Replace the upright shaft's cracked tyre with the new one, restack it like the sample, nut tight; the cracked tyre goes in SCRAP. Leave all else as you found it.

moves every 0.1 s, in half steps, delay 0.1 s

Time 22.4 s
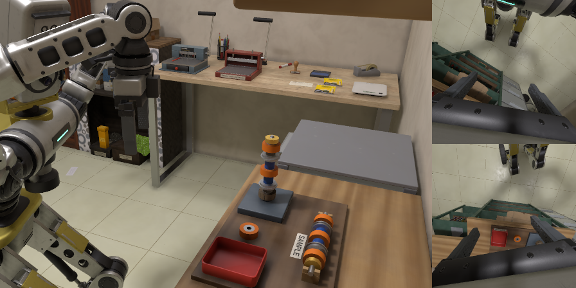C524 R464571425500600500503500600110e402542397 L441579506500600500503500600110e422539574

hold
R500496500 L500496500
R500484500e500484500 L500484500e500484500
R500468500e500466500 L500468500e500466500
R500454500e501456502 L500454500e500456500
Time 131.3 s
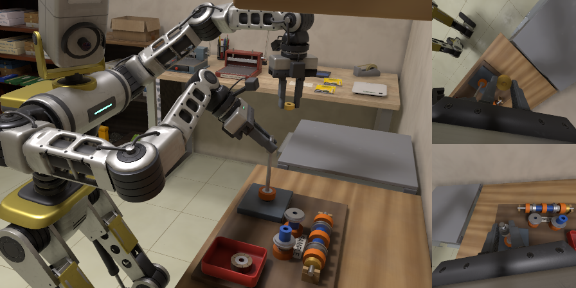C524 R536594460576564491489500401022e467577400 L549578494500600500599500514029e495531542

R500578500
R500578500
R500570500
R500558500
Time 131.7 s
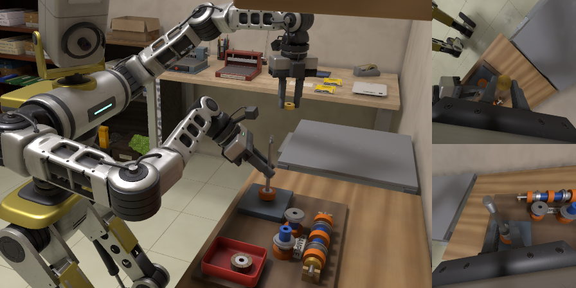C524 R536611460576564491489500401022e466586399 L549578494500600500599500514029e495531542

R500540500
R500524500
R500510500
hold
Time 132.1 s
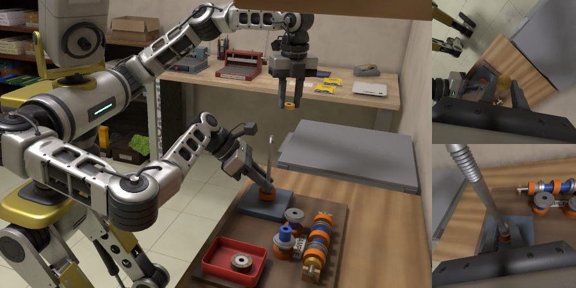C524 R536617460576564491489500401022e465589399 L549578494500600500599500514029e495531542

hold
R500500500500500500537
hold
hold
hold
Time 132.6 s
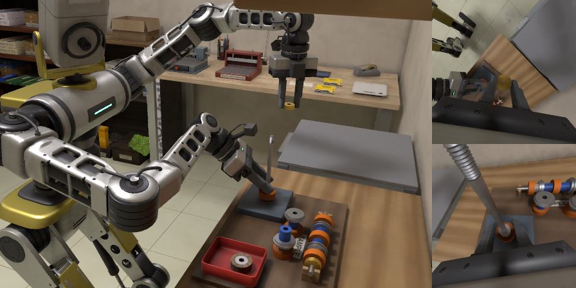C524 R536617460576564491489500401059e465589399 L549578494500600500599500514029e495531542

R497500500
R489494501
R476488500
R456478493
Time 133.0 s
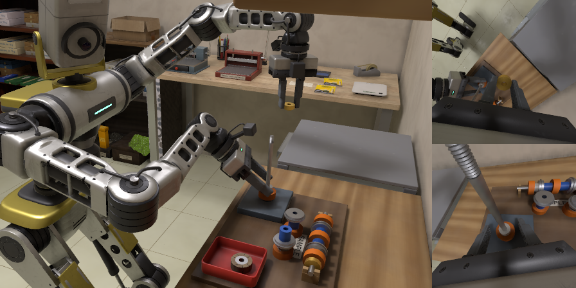C524 R534616460576564491489500401059e465589398 L549578494500600500599500514029e495531542

R443472477
R462482446
R494496418e452490430
R526504409
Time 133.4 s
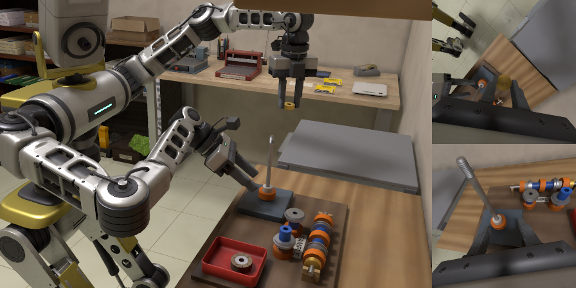C524 R526612452576564492489500401059e458587387 L549578495500600500599500514029e495531542

R548504417
R565504437
R572502454
R556502472
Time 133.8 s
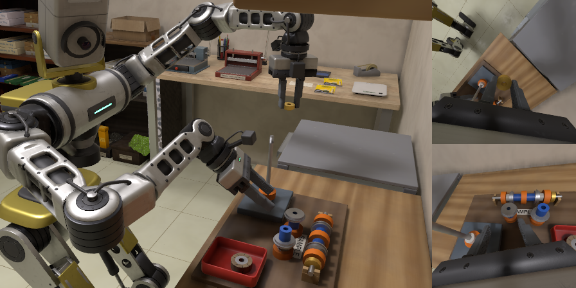C524 R537613436576565491489500401059e454587382 L549578494500600500599500514029e495531542

R534500485
R517498496
R506498500
hold
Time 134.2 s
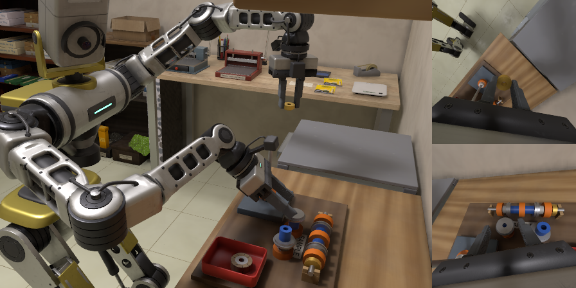C524 R544613433576565492489500401059e455587383 L549578494500600500599500514029e495531542

hold
hold
R504504498
R508508499
R514512499
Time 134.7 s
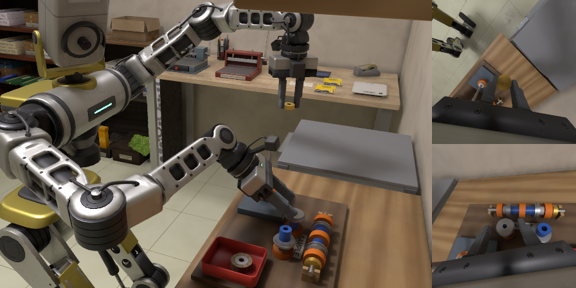C524 R545613432576564491489500401059e455587384 L549578494500600500599500514029e495531542

R517514499
R513518498
R506518500
R503512500
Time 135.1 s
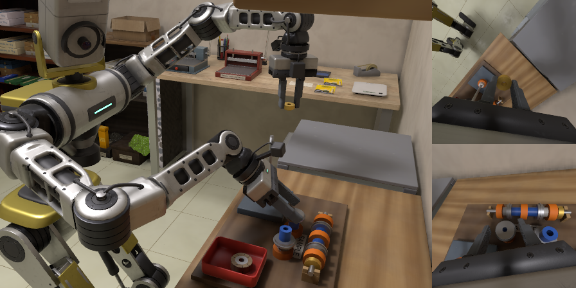C524 R547617432576564492489500401059e456589385 L549578494500600500599500514029e495531542

hold
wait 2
R500500500500500500460
R500500500500500500460
R500500500500500500460
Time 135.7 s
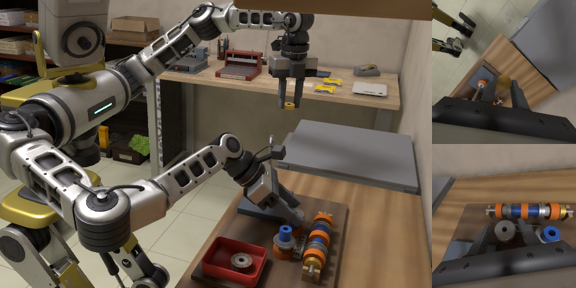C524 R548618432576564491489500401046e456589385 L549578494500600500599500514029e495531542

R500500500500500500490
R500492500500500500490
R500480500500500500490
R498458506
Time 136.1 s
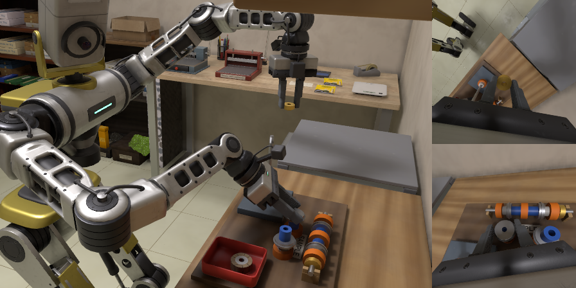C524 R548617432576565491489500401044e456588385 L549578494500600500599500514029e495531542

R494436513
R490418523e515454510
R488410529e518448516
R487406534e518450518
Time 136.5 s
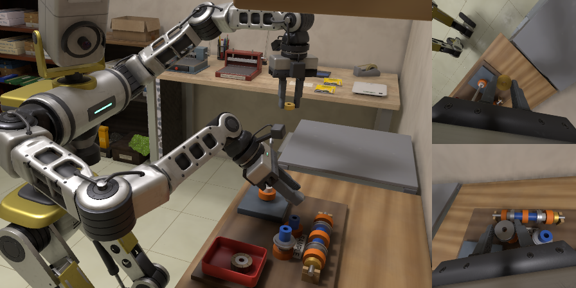C524 R546602436576564491489500401044e459579387 L549577494500600500599500514029e495530542

R484410537e519452524
R483412541e519446530
R482414545e516450530
R477428554e518456537
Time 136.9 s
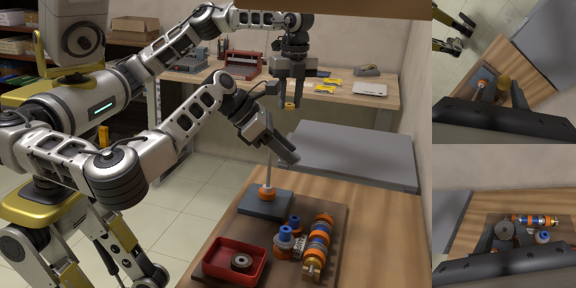C524 R543583444576564491489500401044e463568393 L549578494500600500599500514029e495531542

R471452570
R471484567
R479514548
R489530525
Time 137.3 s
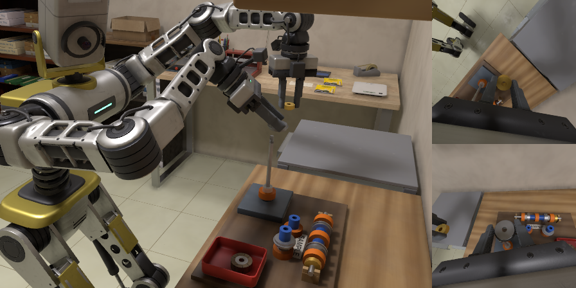C524 R537575458576564491489500401044e467564401 L549578495500600500599500514029e495531542

R497530510
R500522503
R500518500
R498514499
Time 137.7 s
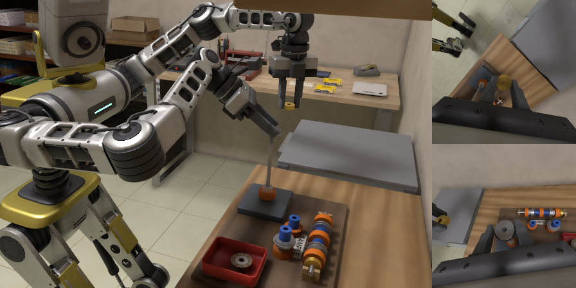C524 R536580460576564491489500401044e467567401 L549578494500600500599500514029e495531542

hold
hold
hold
R497504500498500493500
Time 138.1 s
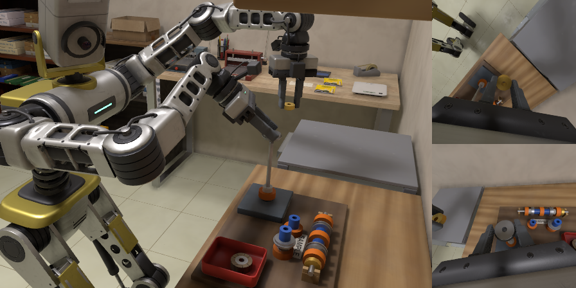C524 R536582460576564491489500401044e467567401 L549578494500600500599500514029e495531542

R494512500498500487500
R494520500
R494524500
R497532500501500508500
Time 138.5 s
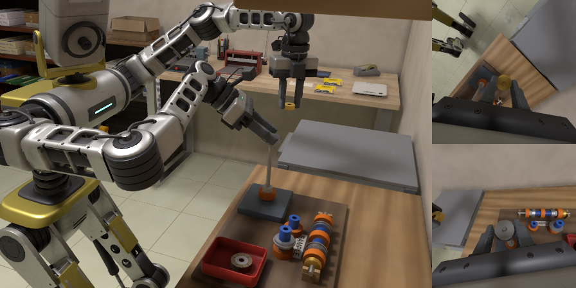C524 R536585460580559491489500401044e467570399 L549578494500600500599500514029e495531542

R500544500501500511500
R502556501501500508500
R501566498
R501570498
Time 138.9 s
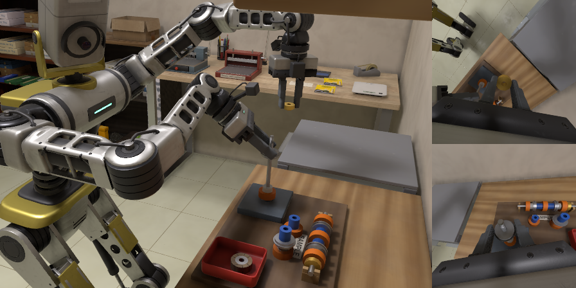C524 R536597460576564491489500401044e467576399 L549578494500600500599500514029e495531542

R500570500
R500564500
R500554500
R500536500
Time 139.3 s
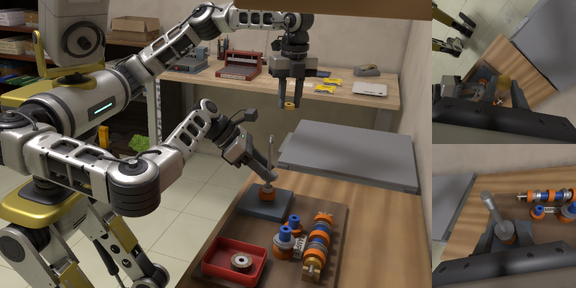C524 R536611460576564491489500401044e466583399 L549578494500600500599500514029e495531542

R500522500
R498510499
hold
R500498500
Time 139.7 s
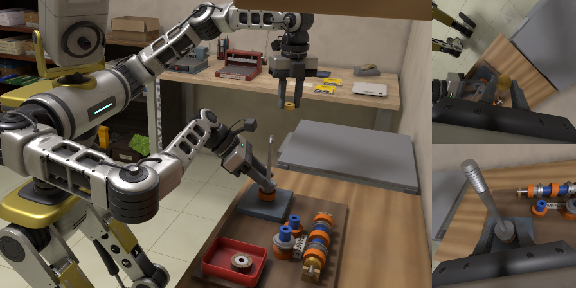C524 R536614460576564491489500401044e466585398 L549578494500600500599500514029e495531542

hold
hold
hold
R500500500500500500514
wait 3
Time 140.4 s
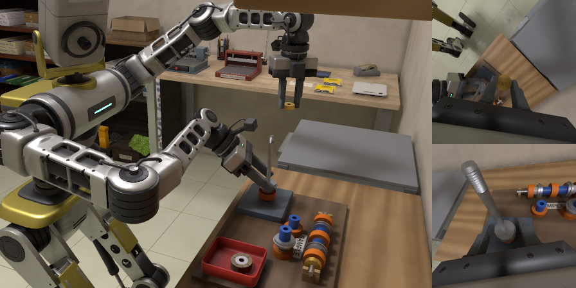C524 R536614460576564491489500401058e466585398 L549578494500600500599500514029e495531542

R494498500
R482492503
R464484496
R446476486
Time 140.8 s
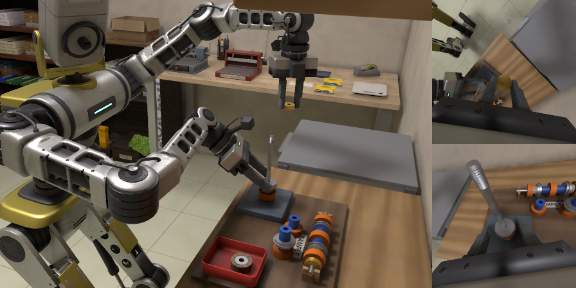C524 R532612460576564491489500401058e465584397 L549578495500600500599500514029e495531542

R452484461
R479504429e459494438
R512520413
R540520413
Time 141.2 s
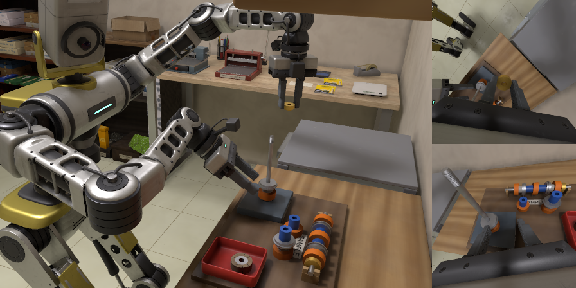C524 R527612446576564491489500401058e457583385 L549578494500600500599500514029e495531542

R560516427
R571512445
R564508463
R547504480
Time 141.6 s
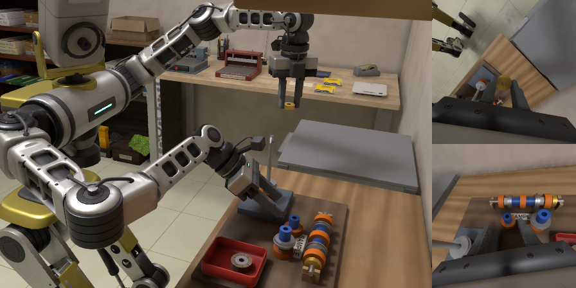C524 R541615434576564491489500401058e454585382 L549578494500600500599500514029e495531542

R526500491
hold
hold
R500500500
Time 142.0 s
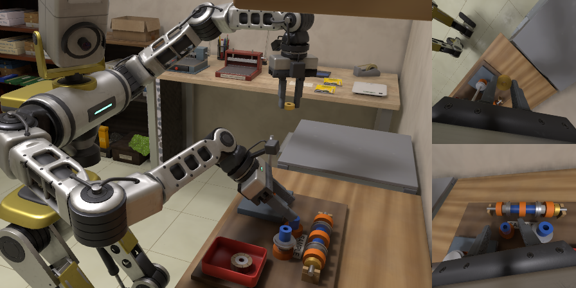C524 R544615432576564491489500401058e455585383 L549578494500600500599500514029e495531542

hold
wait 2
R503506500500500500478
R508516499
R514526499
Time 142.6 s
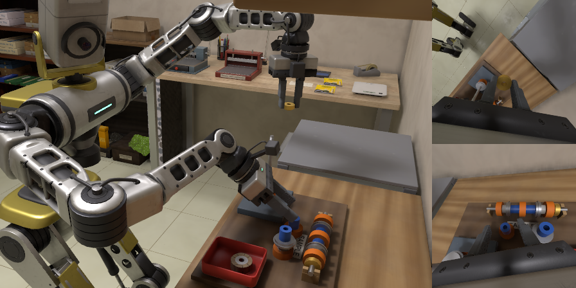C524 R545616432576564491489500401036e455586383 L549578494500600500599500514029e495531542

R517530499
R514528499
R507520498
R502512501
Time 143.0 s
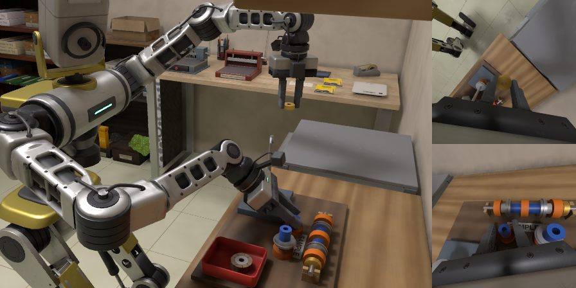C524 R548622432576564491489500401036e456588385 L549578494500600500599500514029e495531542

R500504500
hold
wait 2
R500498500500500500464
hold
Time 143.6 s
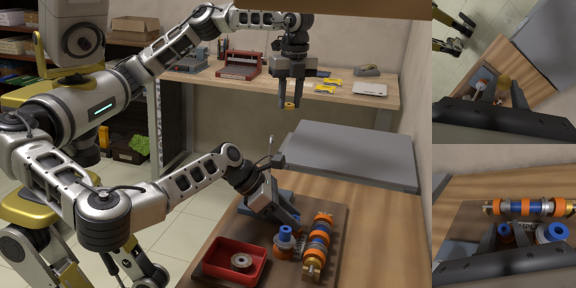C524 R548623432576564491489500401036e456589385 L549578494500600500599500514029e495531542

R500500500
hold
R500498500
R500486500
R499466502e501474496
